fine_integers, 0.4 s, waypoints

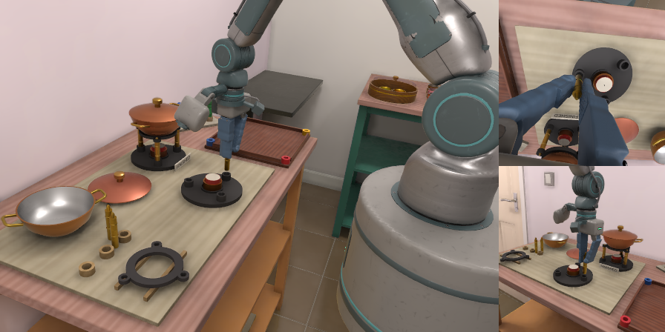R 538 -48 104, 1 0 -100, 0 100 0, 13. Camera 11 726 550, 45 -77 -46, -84 -54 8
53824,-4778,10425,63,31357,28,1269

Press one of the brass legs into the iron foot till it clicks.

53672,-4686,8490,-32,31377,44,0
